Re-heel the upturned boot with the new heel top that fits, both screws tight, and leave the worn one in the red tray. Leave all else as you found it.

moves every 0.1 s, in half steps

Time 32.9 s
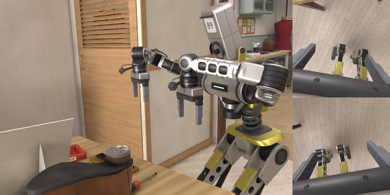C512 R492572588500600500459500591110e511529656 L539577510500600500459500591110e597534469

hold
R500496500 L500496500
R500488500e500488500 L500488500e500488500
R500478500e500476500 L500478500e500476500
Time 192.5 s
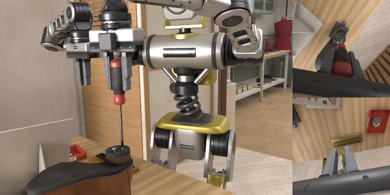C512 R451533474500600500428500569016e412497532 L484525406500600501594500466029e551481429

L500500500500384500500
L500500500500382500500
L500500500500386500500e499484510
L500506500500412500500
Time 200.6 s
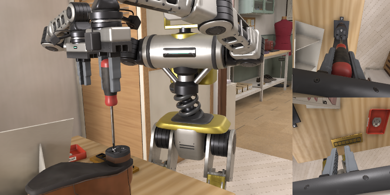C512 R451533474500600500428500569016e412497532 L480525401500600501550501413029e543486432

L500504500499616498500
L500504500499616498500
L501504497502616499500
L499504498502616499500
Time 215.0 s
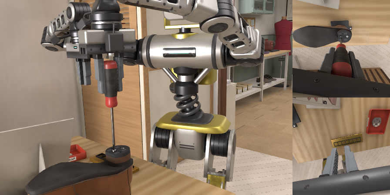C512 R451533474500600500428500569016e412497532 L480526401499600501591501541029e544485432

L500504500499618498500
L502504499500618500500
L502504499500618500500
L502504499500618500500
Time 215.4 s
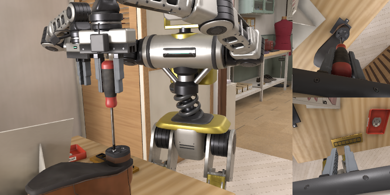C512 R451533474500600500428500569016e412497532 L480526401500600501594501465029e543486431

L500504500499618498500
L499504498499618498500
L501504497502618499500
L501504497502618499500
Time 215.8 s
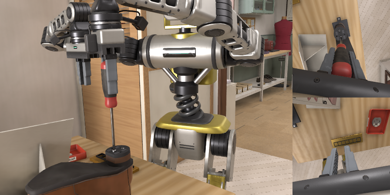C512 R451533474500600500428500569016e412497532 L480526401500600501522501402029e543487431

L500504500499618498500
L500504500499618498500
L502504499500618500500
L501504497502618499500
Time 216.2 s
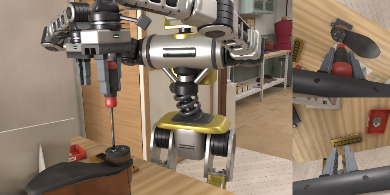C512 R451533474500600500428500569016e412497532 L480526401500600499447500415029e543488431

L499504498501618497500
L498504501499618498500
L500504500500618500500
L500504500500618500500
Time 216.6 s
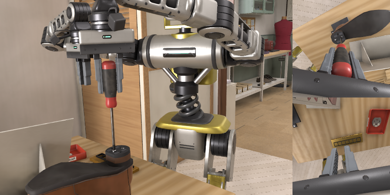C512 R451533474500600500428500569016e412497532 L480526401500600499400500498029e543488430

L500504500500618500500
L500504500501618497500
L500504500501610497500
L500504500499568498500
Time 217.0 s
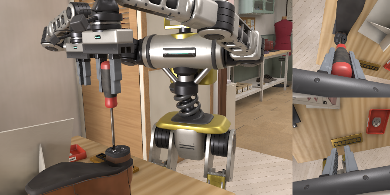C512 R451533474500600500428500569016e412497532 L479526401499600499429500571029e543489430

L500504500500524500500
hold
hold
L500496500500480500500
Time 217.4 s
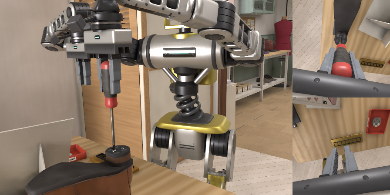C512 R451533474500600500428500569016e412497532 L479526401499600499431500572029e544489430

L500492500502452499500
L502492499502422499500
L502496499500396500500
L500498500498384501500
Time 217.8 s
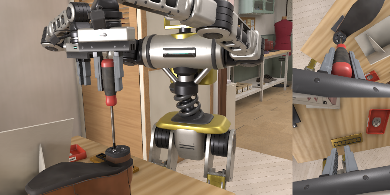C512 R451533474500600500428500569016e412497532 L480525401500600499401500515029e543489431

L500500500500384500500
L500500500500384500500e497490506
L501498502500382500500
L501498502500382500500
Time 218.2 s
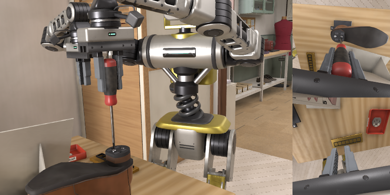C512 R451533474500600500428500569016e412497532 L480525401501600499426500433029e542487432

L502500499500384500500
L500500500500382500500
L501500502500382500500
L501500502498384501500
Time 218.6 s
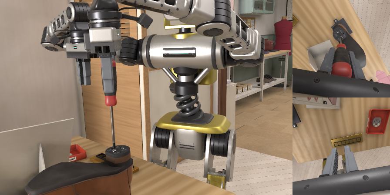C512 R451533474500600500428500569016e412497532 L480525401501600500495500400029e542487432

L500498500498382501500
L500498500500382500500
L498500501500382500500
L500500500500382500500
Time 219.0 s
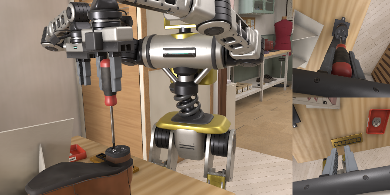C512 R451533474500600500428500569016e412497532 L480525401501600500575500434029e542486432

L500500500500384500500
L500500500500384500500
L498500501500382500500
L500498500500382500500
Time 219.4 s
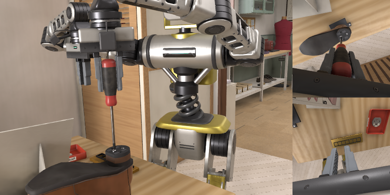C512 R451533474500600500428500569016e412497532 L479525401500600501596500527029e542486432

L500500500500388500500
L500506500500410500500
L500510500500448500500
L500508500500518500500
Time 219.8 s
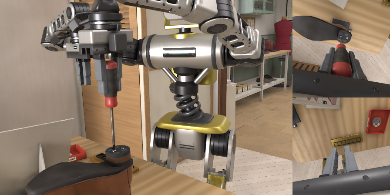C512 R451533474500600500428500569016e412497532 L479526401499600501570500571029e543485432

L502506499500582500500
L503504501499612498500
L500504500499618498500
L502504499499618498500
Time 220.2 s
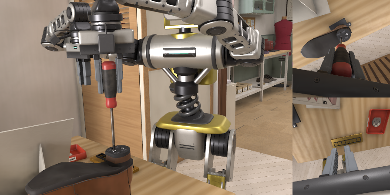C512 R451533474500600500428500569016e412497532 L479526401500600501600500508029e543486431

L502504499500618500500
L502504499500618500500
L502504499499618498500
L499504498499618498500
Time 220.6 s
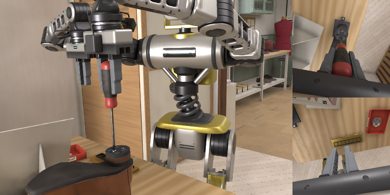C512 R451533474500600500428500569016e412497532 L480526401500600500561500421029e543487431

L501504497500618500500
L501504497500618500500
L499504498500618500500
L499504498499618498500
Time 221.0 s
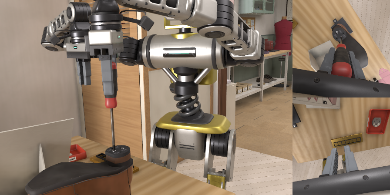C512 R451533474500600500428500569016e412497532 L480526401500600500478500402029e543488431

L499504498499618498500
L499504498500618500500
L499504498500618500500
L500504500500618500500
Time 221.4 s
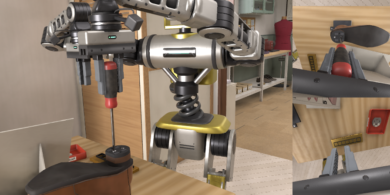C512 R451533474500600500428500569016e412497532 L480526401500600499411500455029e543489430

L500504500499618498500
L500504500499618498500
L500504500501618497500
L500504500502616499500
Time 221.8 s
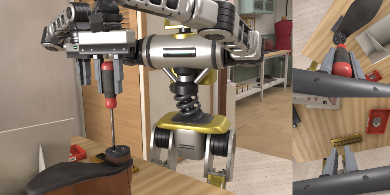C512 R451533474500600500428500569016e412497532 L479526401499600499405500531029e544489430

L500504500502608499500
L500504500499570498500
L500504500499526498500
hold
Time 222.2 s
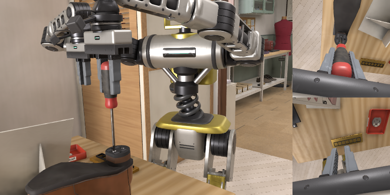C512 R451533474500600500428500569016e412497532 L479526401499600499433500574029e544490430

hold
L500496500500478500500
L500492500500452500500
L500492500500420500500e495488507
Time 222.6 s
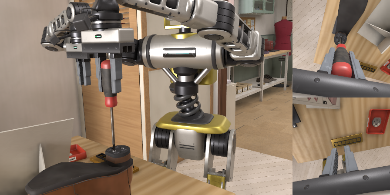C512 R451533474500600500428500569016e412497532 L479526401499600499421500561029e543489430

L502496499500396500500e497488506
L502498499500386500500
L500498500500382500500
L501500502500382500500
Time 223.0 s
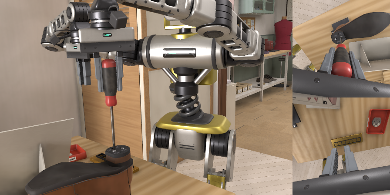C512 R451533474500600500428500569016e412497532 L480525401500600499404500471029e543488431

L501500502500384500500
L502500499500384500500
L500500500500382500500
L501500502500382500500
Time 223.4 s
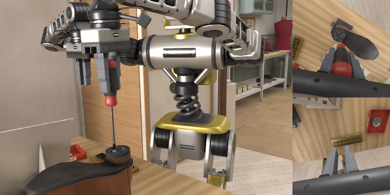C512 R451533474500600500428500569016e412497532 L480525401501600500462500407029e542487432

L501498502498382501500
L500498500498382501500
L500500500500382500500
L498500501500384500500
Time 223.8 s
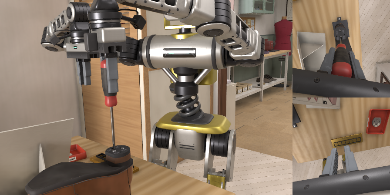C512 R451533474500600500428500569016e412497532 L480525401501600501549500413029e542487432

L501500502500384500500
L501498502500382500500
L500498500500382500500
L498500501500382500500
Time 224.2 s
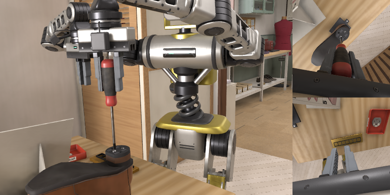C512 R451533474500600500428500569016e412497532 L480525401500600501599500483029e542486432

L498500501500382500500
L500500500500382500500
L500500500500388500500e505488502
L500506500500412500500
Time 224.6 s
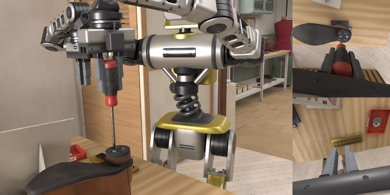C512 R451533474500600500428500569016e412497532 L479525401500600501583500556029e543485432

L500510500500448500500
L500508500500518500500
L502504499500582500500
L502504499500610500500
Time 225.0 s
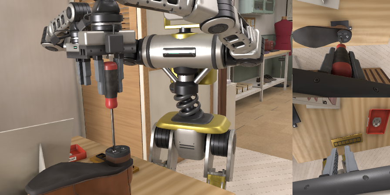C512 R451533474500600500428500569016e412496532 L480526401499600501591500541029e544485431

L500504500499618498500
L500504500499618498500
L502504499500618500500
L502504499500618500500
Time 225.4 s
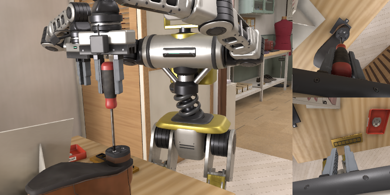C512 R451533474500600500428500569016e412497532 L480526401500600501589500455029e543486431

L502504499500618500500
L500504500499616498500
L499504498499616498500
L501504497502618499500
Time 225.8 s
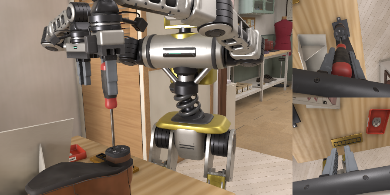C512 R451533474500600500428500569016e412497532 L480526401501600500522500402029e543487431

L501504497502618499500
L500504500500618500500
L500504500500618500500
L499504498500618500500
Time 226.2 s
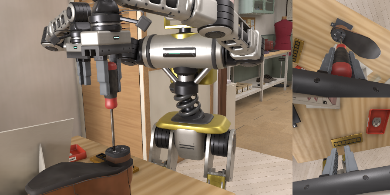C512 R451533474500600500428500569016e412497532 L480527401500600499438500421029e543488430

L499504498499618498500
L500504500499618498500
L500504500500616500500
L499504498502616499500
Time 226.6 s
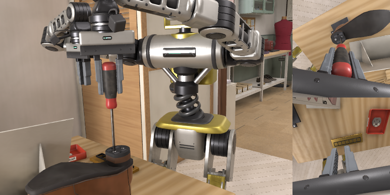C512 R451533474500600500428500569016e412497532 L480527401499600499400499498029e544489430

L499504498501618497500
L498504501499618498500
L500504500500610500500
L502504499502568499500
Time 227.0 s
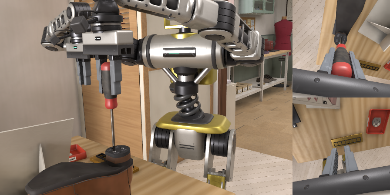C512 R451533474500600500428500569016e412496532 L479527401499600499430500571029e544490429

L500504500502524499500
hold
hold
L500496500500478500500
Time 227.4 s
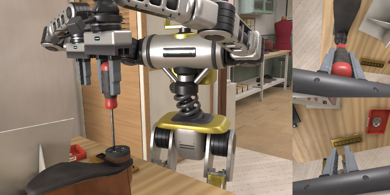C512 R451533474500600500428500569016e412496532 L479527401499600499433500574029e544490430

L502492499500452500500
L502492499500420500500
L500496500500396500500
L500498500500386500500
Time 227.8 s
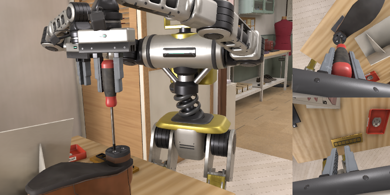C512 R451533474500600500428500569016e412497532 L479525401500600499401500516029e543489430

L500500500500384500500
L501500502500382500500
L501500502500382500500
L501498502500384500500
